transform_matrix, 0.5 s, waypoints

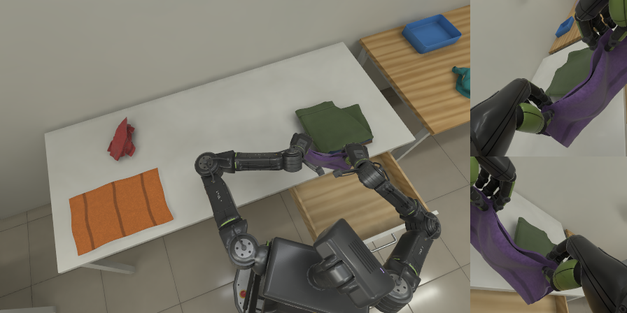R 514 -84 1015, 25 2 -97, 93 27 24, 0, tips 18 47 120, 20 63 126, 3 58 125, -13 53 121, -28 55 109. L 509 89 1012, 25 0 -97, -93 26 -24, 0, tips 17 -48 120, 20 -64 126, 3 -60 126, -12 -53 122, -27 -55 109. Base. Camera -70 196 2066, 41 13 -90, 26 -97 -2
right matrix: -0.265 0.932 0.247 0.514 0.963 0.270 0.016 -0.084 -0.051 0.242 -0.969 1.015; gripper: 0.000; thumb: 0.018 0.047 0.120; index: 0.020 0.063 0.126; middle: 0.003 0.058 0.125; ring: -0.013 0.053 0.121; little: -0.028 0.055 0.109
left matrix: -0.255 -0.933 0.253 0.509 -0.965 0.263 0.000 0.089 -0.066 -0.244 -0.967 1.012; gripper: 0.000; thumb: 0.017 -0.048 0.120; index: 0.020 -0.064 0.126; middle: 0.003 -0.060 0.126; ring: -0.012 -0.053 0.122; little: -0.027 -0.055 0.109
base: 0.000 0.000 0.000

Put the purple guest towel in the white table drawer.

right matrix: -0.264 0.932 0.248 0.514 0.963 0.269 0.015 -0.084 -0.052 0.243 -0.969 1.015; thumb: 0.020 0.075 0.103; index: 0.019 0.034 0.114; middle: 0.005 0.047 0.119; ring: -0.013 0.052 0.121; little: -0.028 0.054 0.110
left matrix: -0.256 -0.933 0.254 0.509 -0.964 0.264 -0.001 0.089 -0.066 -0.245 -0.967 1.012; thumb: 0.020 -0.075 0.104; index: 0.020 -0.036 0.115; middle: 0.005 -0.046 0.119
base: 0.036 0.070 -0.321
